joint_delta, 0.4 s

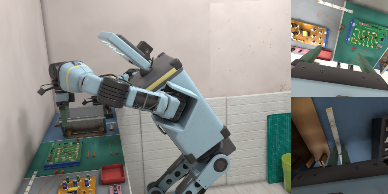R joints 121 83 -96 122 -95 83 39, 404 -411 794, 0 0 -100, 1 -100 0, 13. L joints 151 39 -98 93 -68 99 -126, 526 213 1022, 0 0 -100, 0 -100 0, 110. Torso joints 314. Base. Camera 356 1505 1411, -13 -96 -24, -99 15 -6

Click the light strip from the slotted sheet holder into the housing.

R523516532498532545525488 B500500500
